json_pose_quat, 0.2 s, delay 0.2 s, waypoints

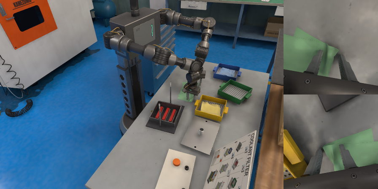R 567 10 15, 0 0 -100, -99 -17 0, 41. L 494 197 16, 0 0 -100, 86 50 -1, 39. Base. Camera 1186 -976 1041, -59 49 -64, 69 71 -9
{"right": {"position": [0.567, 0.010, 0.015], "rotation": [0.002, 0.764, -0.645, 0.001], "gripper": 0.041}, "left": {"position": [0.494, 0.197, 0.016], "rotation": [0.001, -0.499, -0.867, 0.002], "gripper": 0.039}, "base": [0.000, 0.000, 0.000]}

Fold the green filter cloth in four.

{"right": {"position": [0.568, 0.010, 0.013], "gripper": 0.029}, "left": {"position": [0.494, 0.196, 0.015], "gripper": 0.030}, "base": [0.000, 0.000, -0.001]}
